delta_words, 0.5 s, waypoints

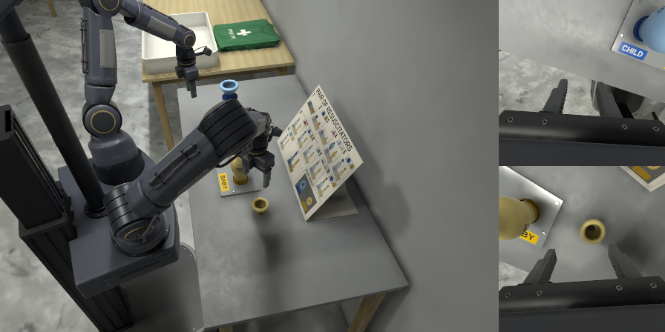R 12 866 788, 0 100 0, 73 0 -68, 77. L -236 807 1192, 0 100 0, 44 0 -90, 42. Base. Camera 1749, -1 72 70, 100 1 0

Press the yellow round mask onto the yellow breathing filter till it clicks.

R right 15 down 80 near 23 cw 1 L right 0 tipaway 0 B500500500
